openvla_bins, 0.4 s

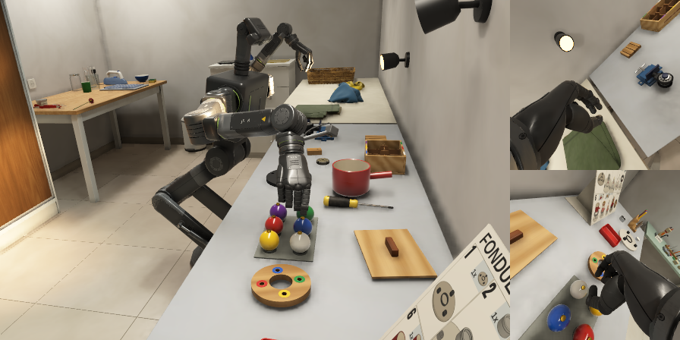R 109 99 913, 5 93 36, 1 36 -93, 9, tips 17 29 106, 18 64 108, 6 43 74, -10 40 66, -21 39 59. L 255 -528 2014, 6 93 35, -92 -9 39, 8, tips 15 -35 124, 24 -58 126, 6 -58 125, -10 -40 66, -21 -39 60. Base. Camera 1316, -5 -93 -35

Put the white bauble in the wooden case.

126 128 128 128 128 128 24 128 128 128 128 128 128 128 128 128 128 128 128 128 128 128 126 128 128 128 128 128 20 128 128 128 128 128 128 128 128 128 128 128 128 128 128 128 128 128 127
